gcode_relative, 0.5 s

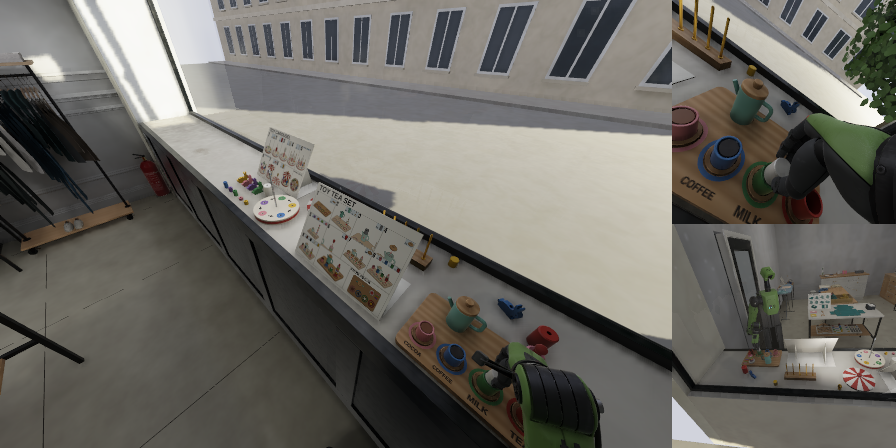R 415 -254 99, 0 0 -100, 90 -44 0, 25, tips 14 25 124, 23 65 125, 6 66 125, -10 43 56. Base. Camera 130 29 672, 73 26 -63, 34 -94 0

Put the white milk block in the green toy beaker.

G91 G1 X0.2 Y-0.3 Z-15.4 A0.0 B0.0 C0.9 S9.7
